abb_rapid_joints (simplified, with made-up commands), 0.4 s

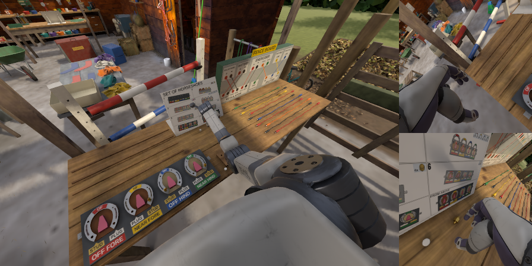R joints 32 18 2 63 -16 -76 57, 631 -478 928, 0 1 -100, 42 -91 -1, 27, tips 15 18 124, 15 76 125, 6 43 74, -10 40 66, -21 39 60. L joints 71 81 -64 106 87 -60 4, 530 400 1196, 0 0 -100, -94 34 0, 67, tips 15 -6 124, 24 -87 126, 6 -88 125, -10 -41 66, -22 -39 60. Torso joints 863. Base. Camera 115 -44 1573, 55 -37 -75, -55 -83 0
T_ROB_R: MoveAbsJ [32.4,18.2,2.0,63.4,-15.9,-76.4,57.4], v10, fine, tool0;
T_ROB_R: g_MoveTo 27.0;
T_ROB_R: Set_thumb [15.1,17.6,124.3];
T_ROB_R: Set_index [15.2,75.9,125.4];
T_ROB_R: Set_middle [6.4,43.4,74.4];
T_ROB_R: Set_ring [-10.0,40.1,65.7];
T_ROB_R: Set_little [-20.8,39.2,59.6];
T_ROB_L: MoveAbsJ [70.6,81.4,-63.8,105.7,86.7,-60.4,3.9], v10, fine, tool0;
T_ROB_L: g_MoveTo 66.7;
T_ROB_L: Set_thumb [14.7,-5.9,124.4];
T_ROB_L: Set_index [24.2,-87.2,125.5];
T_ROB_L: Set_middle [6.3,-88.1,124.9];
T_ROB_L: Set_ring [-9.9,-40.6,65.8];
T_ROB_L: Set_little [-21.7,-39.5,59.5];
Set_torso [863.3];
Set_base [0.0,0.0,0.0];

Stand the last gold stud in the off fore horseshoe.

T_ROB_R: MoveAbsJ [41.2,17.9,1.8,43.6,-22.0,-69.8,68.2], v200, fine, tool0;
T_ROB_R: g_MoveTo 26.8;
T_ROB_R: Set_thumb [15.0,17.8,124.2];
T_ROB_R: Set_index [15.4,76.0,125.5];
T_ROB_R: Set_middle [6.4,44.2,74.0];
T_ROB_R: Set_ring [-10.0,39.9,65.0];
T_ROB_R: Set_little [-20.5,39.2,59.7];
T_ROB_L: MoveAbsJ [70.6,81.5,-63.8,105.8,86.7,-60.4,4.0], v10, fine, tool0;
T_ROB_L: Set_thumb [14.8,-6.0,124.4];
T_ROB_L: Set_index [24.1,-87.2,125.5];
T_ROB_L: Set_middle [6.3,-87.9,124.9];
T_ROB_L: Set_ring [-9.9,-40.6,65.6];
T_ROB_L: Set_little [-21.0,-39.4,59.0];
